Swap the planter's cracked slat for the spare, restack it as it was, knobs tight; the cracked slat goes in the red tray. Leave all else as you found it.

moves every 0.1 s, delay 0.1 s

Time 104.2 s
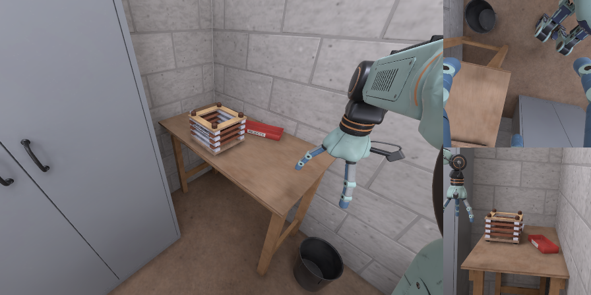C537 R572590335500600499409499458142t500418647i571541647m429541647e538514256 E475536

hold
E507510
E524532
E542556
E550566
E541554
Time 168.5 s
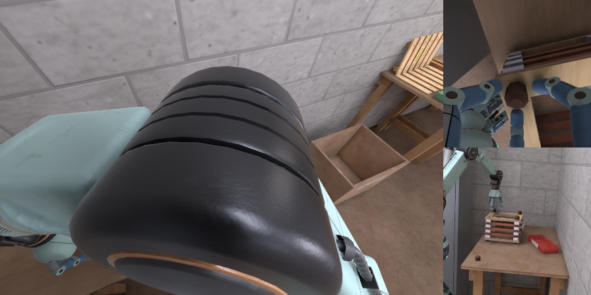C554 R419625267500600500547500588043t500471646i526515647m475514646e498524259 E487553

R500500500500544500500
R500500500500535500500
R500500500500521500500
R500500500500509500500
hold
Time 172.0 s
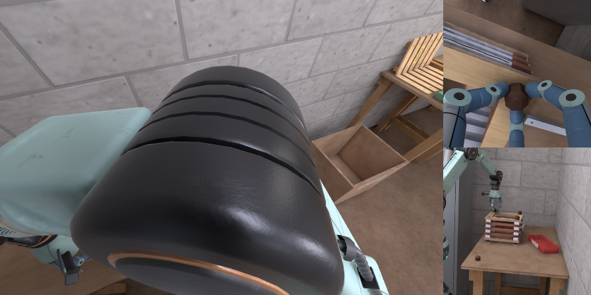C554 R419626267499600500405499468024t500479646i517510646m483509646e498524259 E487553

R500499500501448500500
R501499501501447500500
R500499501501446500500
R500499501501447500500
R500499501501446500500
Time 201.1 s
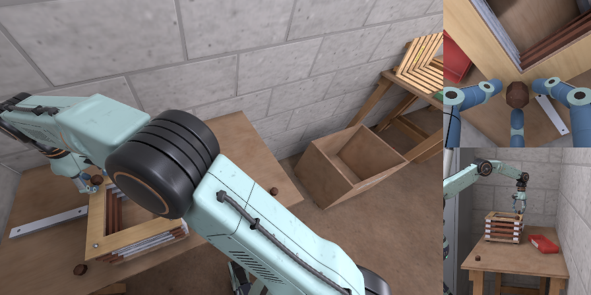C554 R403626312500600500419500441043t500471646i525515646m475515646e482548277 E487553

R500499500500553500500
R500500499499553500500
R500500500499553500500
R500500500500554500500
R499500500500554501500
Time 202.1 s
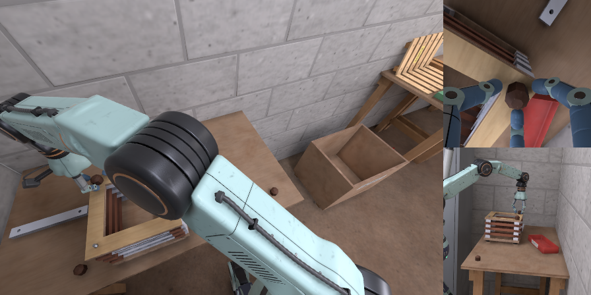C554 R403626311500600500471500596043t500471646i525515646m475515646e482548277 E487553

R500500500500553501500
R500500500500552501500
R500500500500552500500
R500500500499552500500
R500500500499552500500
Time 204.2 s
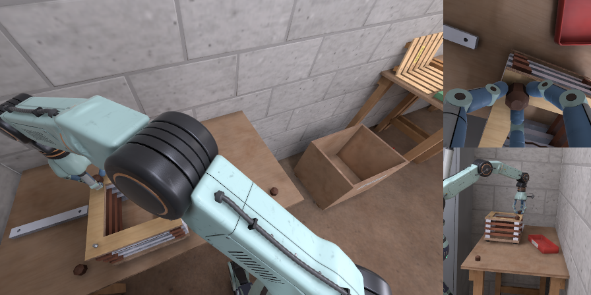C554 R403626311500600500597500524027t500478647i518511647m481511647e482548277 E487553

R500499500501451500500t500508496i491493495m511495495
R500499500501448500500t500508497i490492495m512495495
R500499500500447500500t500509496i490491494m512495494
R500499500500446500500
R500499500500446500500m512496494
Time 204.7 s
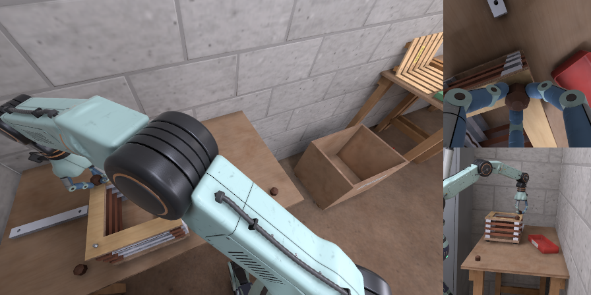C554 R403626311500600500542500591024t500480646i517511646m482509646e482548277 E487553

R500498500501448500500
R500499500501447500500
R500499500500447500500
R500498500500447500500
R500498500501447500500
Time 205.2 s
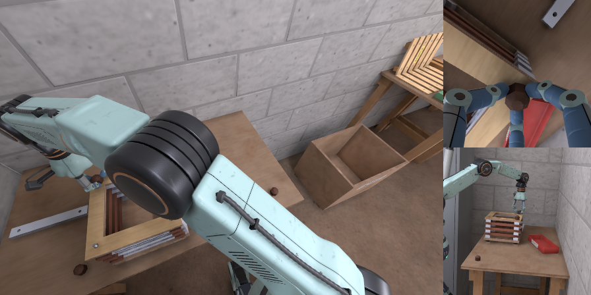C554 R403626311500600500446500584024t500480645i517510646m483509645e482548277 E487553

R500499500501448500500
R500499500501447499500
R500498500500447499500
R500498500500446500500
R500499500500446500500
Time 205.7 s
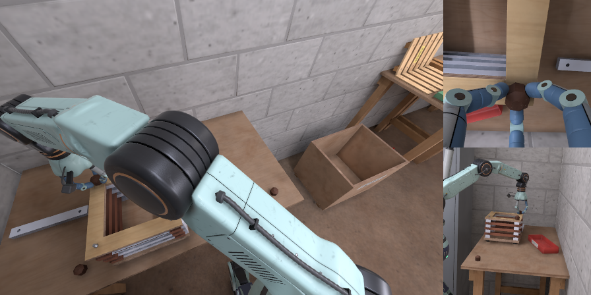C554 R403626311500600500400500500024t500480645i517510646m483509645e482548277 E487553

R500499500501447500500
R500498500501447500500
R500498500500447500500
R500499500500446500500i490490494m512497495
R500499500501447500500
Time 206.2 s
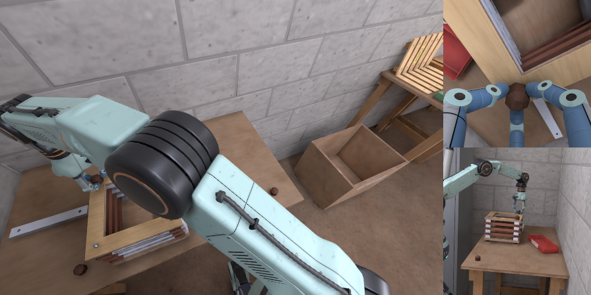C554 R403626311500600500447500415024t500480645i517510646m483509645e482548277 E487553

R500498500501448500500
R501498500500455500500
R501499500500464500500
R501499500500480500500t500507497i491492495m510497496
R501499500500493500500t500508497i490491495m511496495
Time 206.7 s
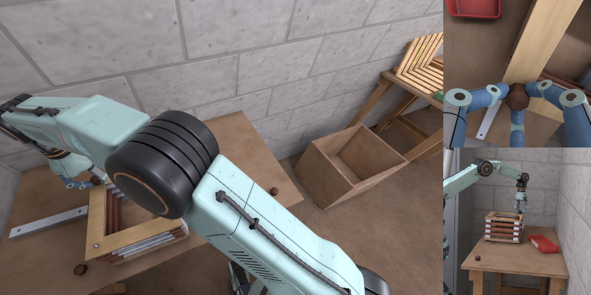C554 R403626311500600500534500406024t500480645i518510646m483510645e482548277 E487553

Rt500507497i491492495m510497496
Rt500508497i490491495m511496495
Rt500507497i492493495m509497496
R500498500500501500500t500502499i497498499m503499499
Rt500499500i501501500m499501500
R501498500500502500500t500497500i503501500m497502500
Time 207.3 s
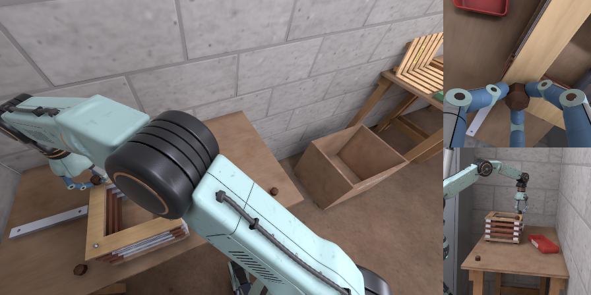C554 R403626311500600500536500407025t500480646i518510646m483510646e482548277 E487553

Rt500495500i504502500m496503500
R500499500500501500500t500493500i506503500m494503500
R500499500500504500500
R500500500500516500500t500497501
R500500500500529500500
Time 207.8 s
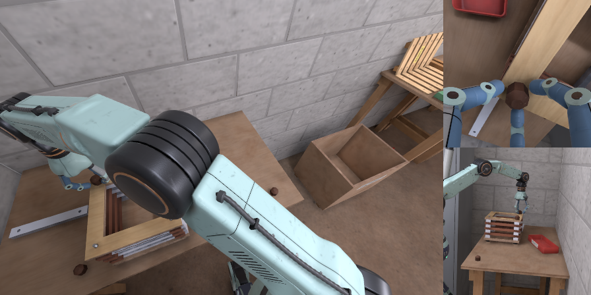C554 R403625311500600500529500404040t500472646i524513646m476514646e482548277 E487553

R500500500500541500500
R500500500499549500500
R500500500499552501500
R500500500500553500500
R500500500500552500500
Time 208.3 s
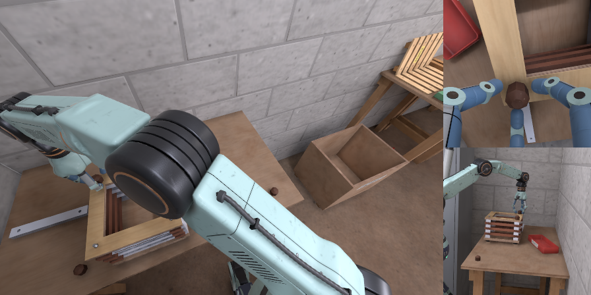C554 R403625311499600500456500410041t500471647i525514646m475514646e482547277 E487553

R500501500499552500500
R500500500499553500500
R500500500500554500500
R500500500500553500500
R500500500500553501500
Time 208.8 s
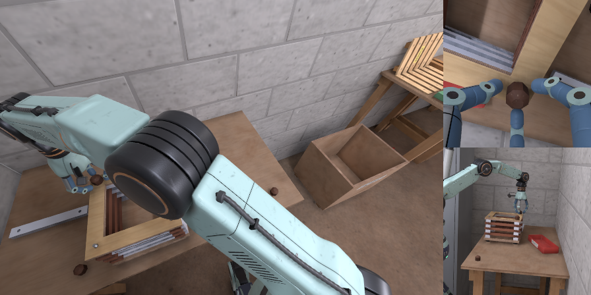C554 R403625311500600500400500497041t500471647i525514646m475514646e482548277 E487553

R500500500500553501500
R500500500499552500500
R500500500499553500500
R500500500500553500500
R500499500500552500500
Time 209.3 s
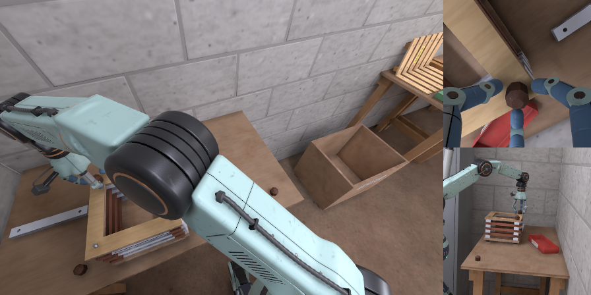C554 R403625311500600500436500577041t500471647i525514646m475514646e482548277 E487553

R500500500500552501500
R500500500500552501500
R500500500499552500500
R500500500499553500500
R500500500500553500500
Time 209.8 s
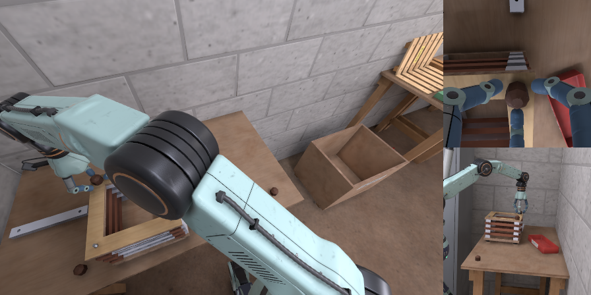C554 R403625311500600500530500595041t500471647i525514646m475514646e482548277 E487553

R500500500500553500500
R500500500500551501500
R500500500500545501500
R500500500500536500500
R500500500500521500500
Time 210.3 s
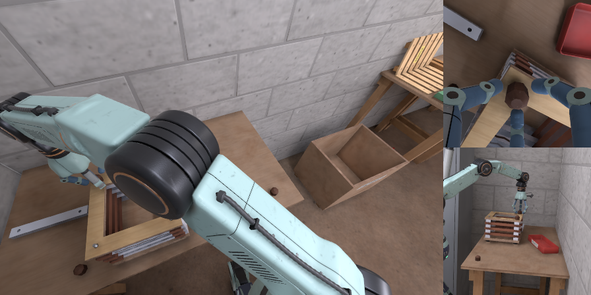C554 R403625311500600500595500531041t500471647i525514646m475514646e482548277 E487553

R500500500500509500500
hold
hold
R499500500500499500500t500505500i496498501m504498501
R499501500500498500500m508496501
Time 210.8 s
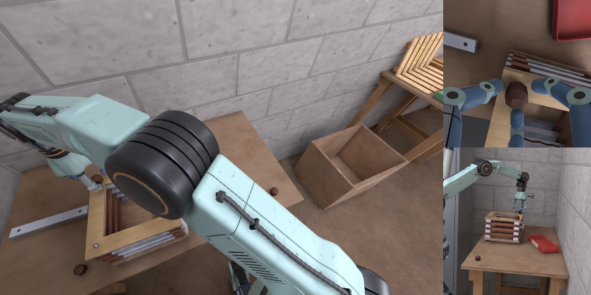C554 R403625311500600500599500511041t500471647i525514646m475514646e482548277 E487553

R500501500t500505500i496498500m504498500
R501501500500498500500t500505500i494497500m505497500
Rt500502499i496498498m503498498
R500501500500496500500t500506498i492496497m508495497
R499501500500485500500t500509496i489494494m512493494
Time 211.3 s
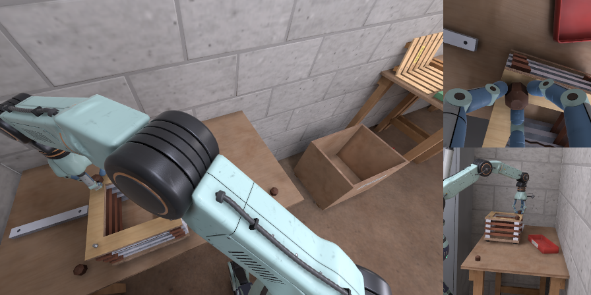C554 R403626311500600500599500514028t500478647i519511647m481511647e482548277 E487553

R500500500500471500500i489494495
R500499500500459500500m512494495
R500499500500451500500t500506498i493495497m509495496
R500499500501447500500m510495496
R500499500501447500500t500507497i491494496m511494495
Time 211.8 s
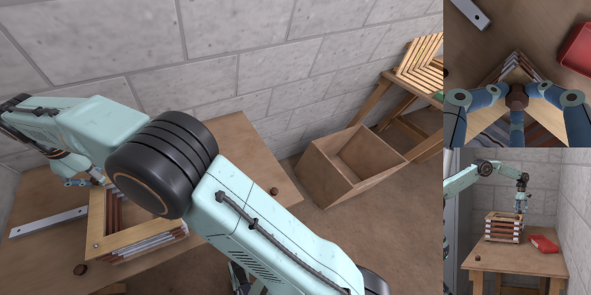C554 R403626311500600500574500567025t500480646i517510646m483510646e482548277 E487553

R500499500500446499500t500509496i490493495m513494494
R500499500500447499500i489492494m513493493
R500499500500447500500
R500499500501447500500
R500499500501448500500
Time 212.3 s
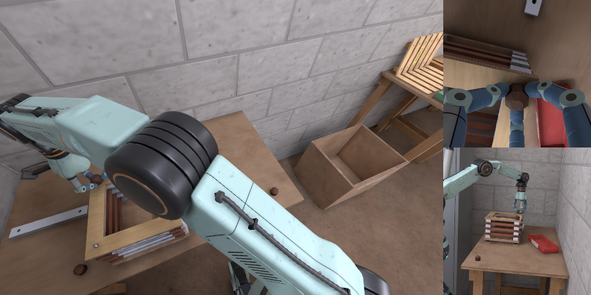C554 R403626311500600500473500596024t500480646i517510646m483510646e482548277 E487553

R500499500500447500500
R500499500500446500500
R500499500501447500500
R500499500501446500500
R500499500501446499500
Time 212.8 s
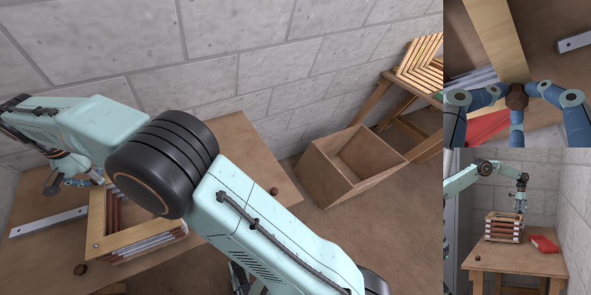C554 R403626311500600500408500539024t500480646i517509646m483509646e482548277 E487553

R500499500500448499500
R500499500500447500500
R500499500501447500500
R500499500501446500500
R500499500500447500500
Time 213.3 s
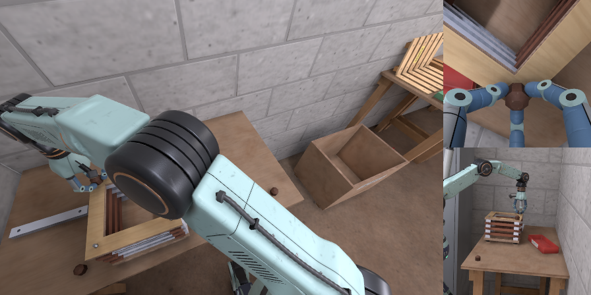C554 R403626311500600500418500443024t500480646i517509646m483510646e482548277 E487553

R500499501500447500500
R500499501501448500500
R500500500501449500500
R500500500500455500500
R500500500500464500500i488495495m512493495
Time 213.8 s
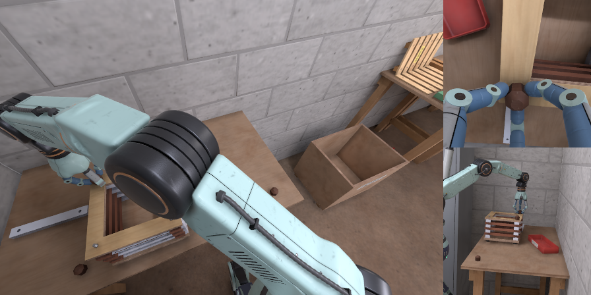C554 R403626311500600500503500400024t500480646i518509646m484510645e482548277 E487553

R500499500500479500500
R500497500
Rt500508497i491495496m510494495
R500499500500500500500t500506498i493496497m508495496
hold
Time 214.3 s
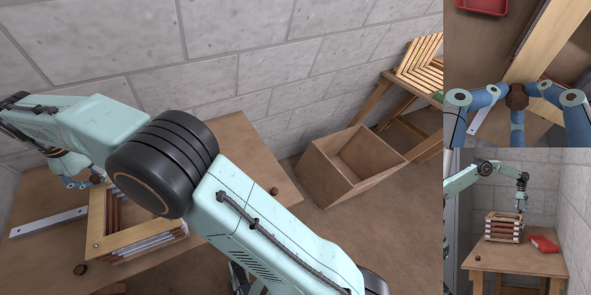C554 R403625311500600499536500407024t500480646i518509646m483510646e482548277 E487553

hold
R500491500i492497497
R501481501500501500500
R506472504500504500500
R513469509500510500500
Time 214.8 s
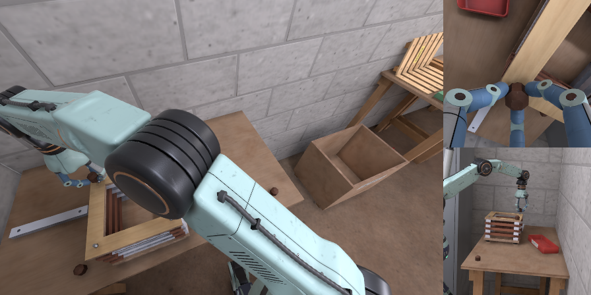C554 R403621312500600500536500407025t500479646i518510646m483510646e483547277 E487553

R526478519500520500500
R539490529500529500500
R543497533500532500500
R544499533500533500500
R543500532500533500500t500508497i491495496m510493495
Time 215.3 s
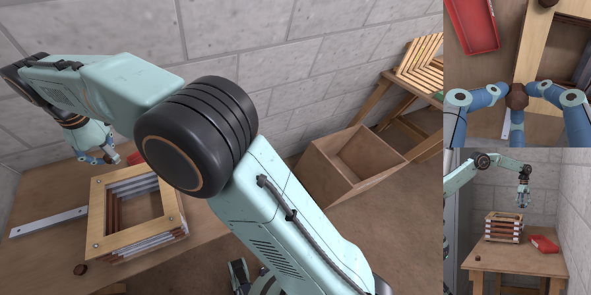C554 R418611323499600500496500400025t500479646i518510646m483510646e494537280 E487553

R544500533500534499500t500509496i489494495m511492494
R544503534500533499500t500510496m512492494
R543508533500533500500
R541514531500531500500t500508496i491495496m510494495
R539519530500530500500t500506497i493497497m508495496
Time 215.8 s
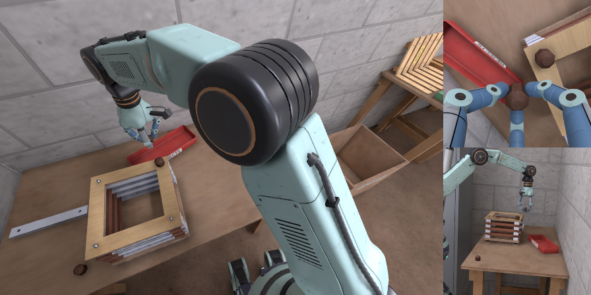C554 R442613341499600500438500422024t500480646i518509646m483509646e507531286 E487553

R536525528500528500500
R535530527500527499500
R534534526500526499500
R533535526500525500500
R533535526500525500500
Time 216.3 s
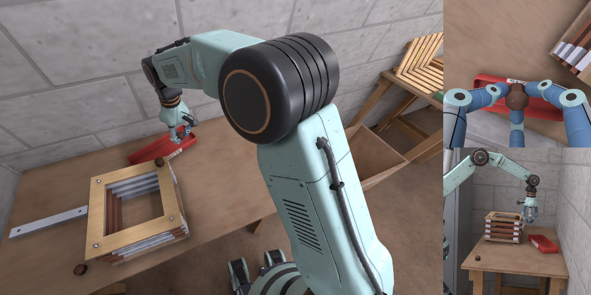C554 R462627357500600500406500465025t500479646i518510646m483510646e514533293 E487553

R533534525500525500500
R533535525501525500500i493496497
R532535525501525500500
R532534525500525500500t500507497i492495496m509494495
R531534524500523500500i493497497m508495496
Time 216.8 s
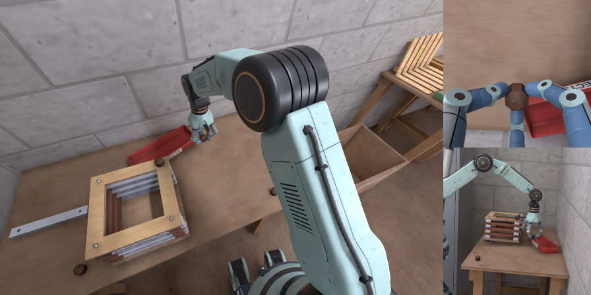C554 R481647371500600500401500513025t500479646i518509646m483510646e518541305 E487553

R524536518500518500500
R515535511501512500500
R506526505
R501518501i491495496m509494495
R500512500500500499500t500506498i493496497m508494496
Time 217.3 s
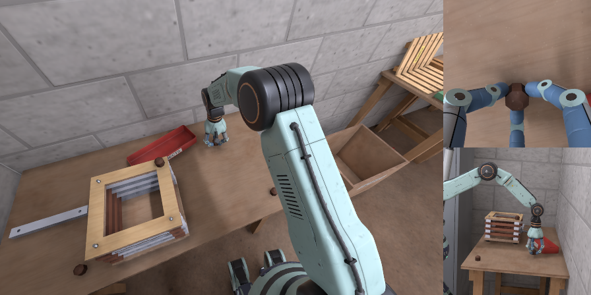C554 R491665379500600500409500540025t500480646i518510646m483510646e520551314 E487553

R500509500
hold
R500501500t500507497
hold
hold
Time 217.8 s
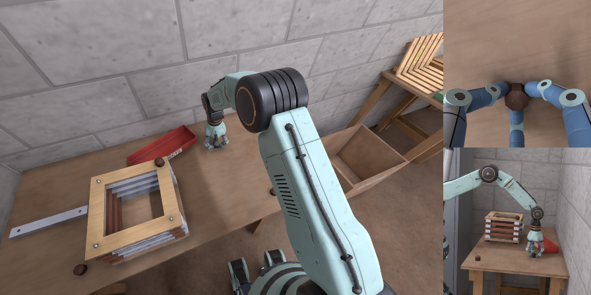C554 R491669379500600500409500540024t500479646i518509646m483509646e520553315 E487553

R500500500t500505498i495498498m506496497
Rt500502499i498499499m502499499
R500499500t500499500i501500500m499500500
Rt500497500i503501500m497501500
R500498500t500495500i504502500m496502500
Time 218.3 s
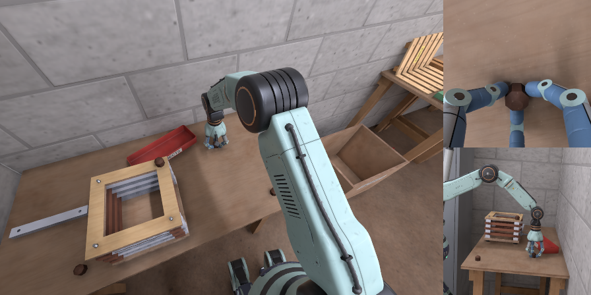C554 R491668379500600500409500540026t500479646i518510646m482510646e520553315 E487553

R500497500t500492500i507505500m492505500
R500489500m494504501
R499479499500501501500
R496468494500508501500
R491462489500516500500
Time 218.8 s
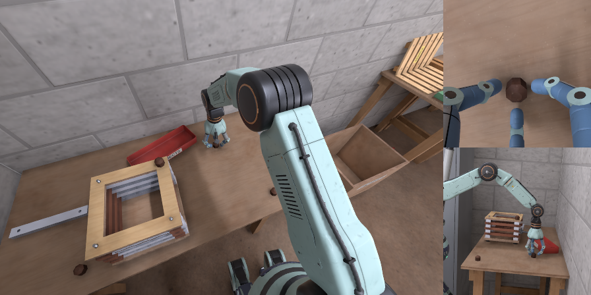C554 R491663379500600500409500541043t500470646i526514646m475514646e520550313 E487553

R485461483500526500500i500500501
R482463479499534500500
R480462476499538500500
R480463476499538500500
R479462476500538501500
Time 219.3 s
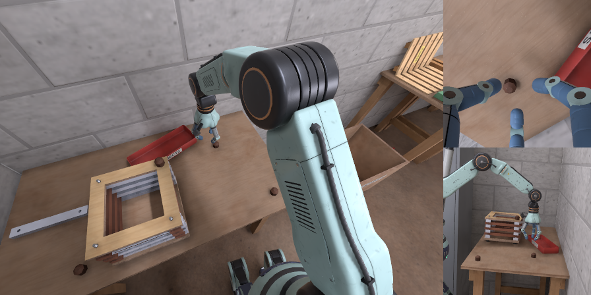C554 R483643370500600500441500581044t500470646i526515647m475514647e520537302 E487553

R480463476500538501500
R480463476499538500500
R480463476499538500500
R480463477499538501500
R480462476499538501500
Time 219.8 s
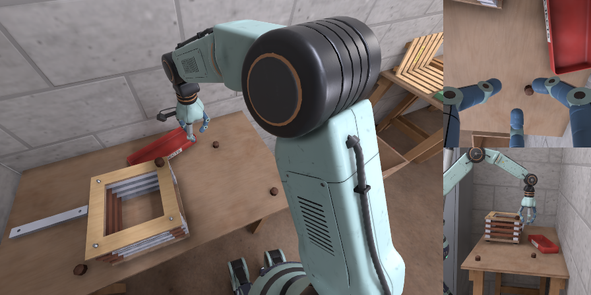C554 R471620355501600501516499599044t500470646i526515647m475514647e520526288 E487553

R480463476499538500500
R479465475499538500500
R477468474500538501500
R477474473500538501500
R475484471499538500500
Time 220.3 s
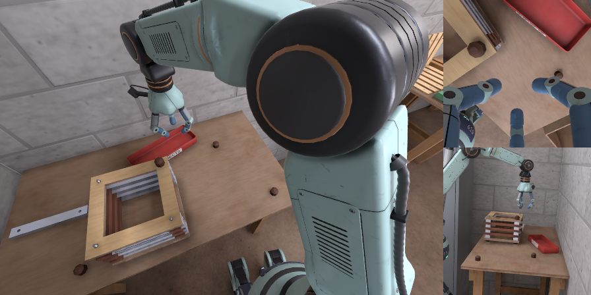C554 R459601341500600501577499564044t500470646i526515647m475514647e520521279 E487553

R474495470499539500500
R478511476499538501500
R485525483499538501500
R491533490499536500500
R496535495500532500500
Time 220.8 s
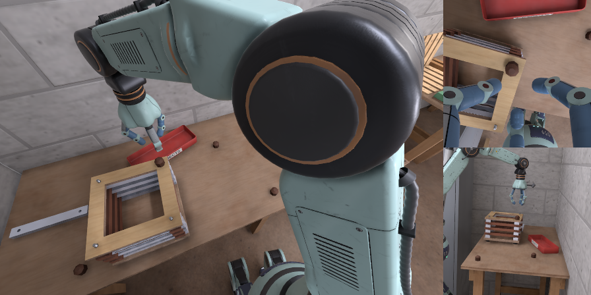C554 R449603329500600500600500504044t500470646i526515647m475514647e516521277 E487553

R498529498500525501500
R500520500500517501500
R500511501500509500500
R500506500500504500500
R500502500
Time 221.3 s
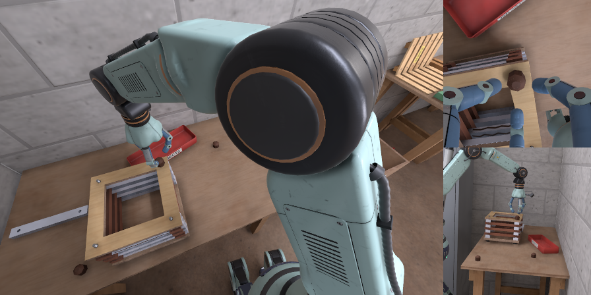C554 R447616328500600500593500464044t500470646i526515647m475514647e513523279 E487553

hold
hold
hold
R499509501
R499517501500501500500
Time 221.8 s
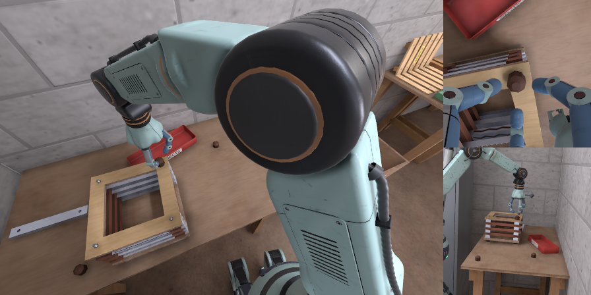C554 R447617328500600500593500463044t500470646i526515647m475514647e513523279 E487553

R499519501
R500516501
R500511500
R500506500
hold
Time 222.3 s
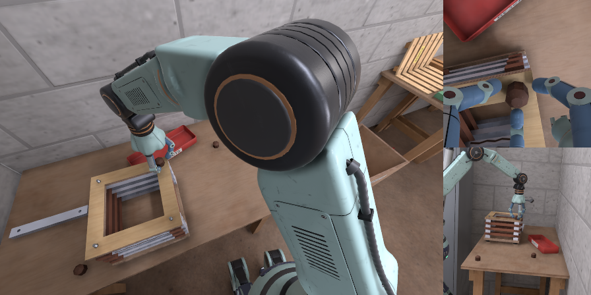C554 R447625328500600500593500462044t500470646i526515647m475514647e511525281 E487553

hold
hold
R500501500500499500500t500511501i495497500m505498500
R500501499500498500500
R500501499500498500500t500507500i495497500m505497500
Rt500503500i495497500m505497500
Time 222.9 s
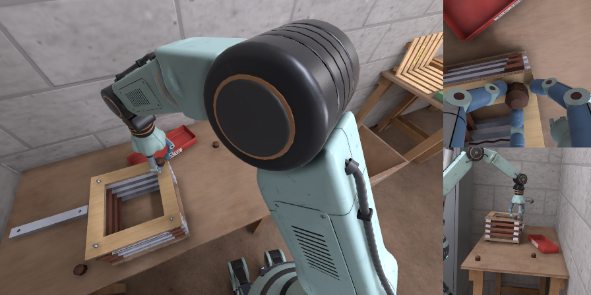C554 R447626328500600500593500464033t500478647i522512647m478513647e511525281 E487553

R500501500500499500500t500502499i497499499m502498499
R500501500500498500500t500507497i494497497m505497497
R500501500500498500500t500512495i488493494m512493494
R501501500500496500500t500518492i481489489m518489490
R501500500500485500500t500518492i481489489m519489490
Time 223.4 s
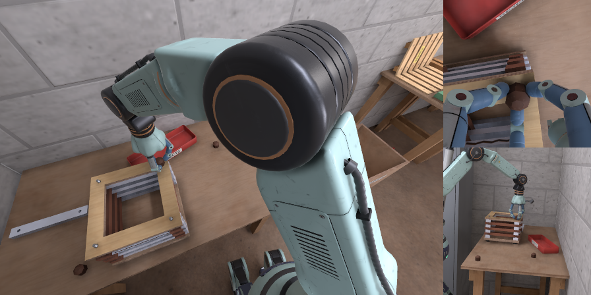C554 R447626328500600500594500467025t500480646i518510646m482510645e511526281 E487553

R501499500500472500500m518490490
R501499500500460499500i483488490m519492490
R501499500501452499500i484487490
R501499500501448500500i485486490m520494490
R501499500500448500500
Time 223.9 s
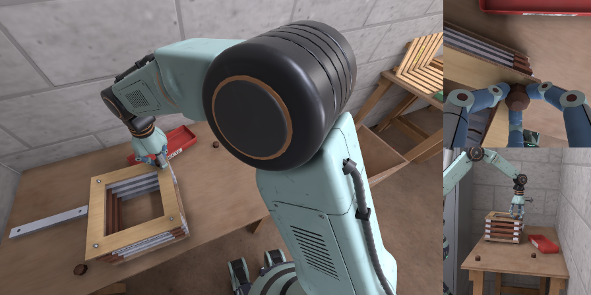C554 R447627328500600500595500532023t500481646i516511645m482508645e511526281 E487553

R501499500500447499500
R501499500501447500500
R500499501501447500500
R500499501501448500500
R500499501500448499500
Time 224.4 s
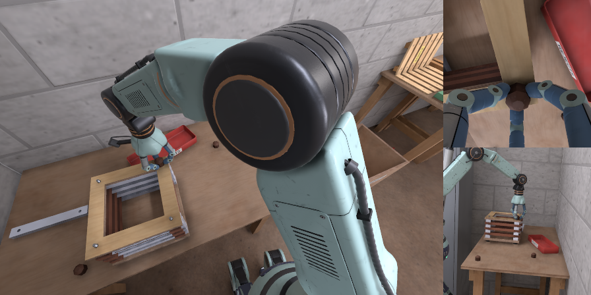C554 R447627328500600500526500597023t500482646i517510645m483509645e511526281 E487553

R500499501500448499500
R500499501501449500500
R500499501501449500500
R499499500500448500500
R499499500500448500500
